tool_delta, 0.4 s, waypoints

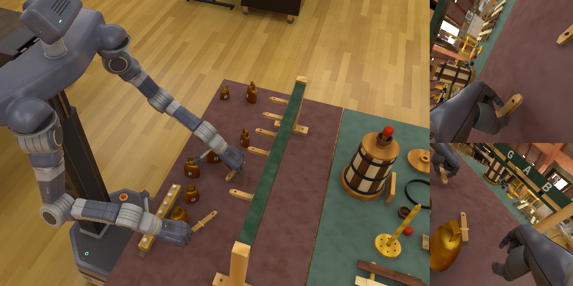R -111 1153 582, 16 99 1, 99 -16 3, 18, tips 15 24 125, 15 70 126, 7 44 75, -10 40 66, -22 39 60. L 87 1209 923, 18 95 25, -80 0 60, 5, tips 15 -32 124, 16 -60 125, 7 -43 70, -9 -40 62, -21 -39 56. Base. Camera 1256, 0 75 66, 100 0 0

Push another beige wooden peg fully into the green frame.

R500500500500500500501t500500500i500500500m500500500r500500500l500500500 L547496444510500531495t501491498i501508498m500500496r499500496l500500497 B500500500
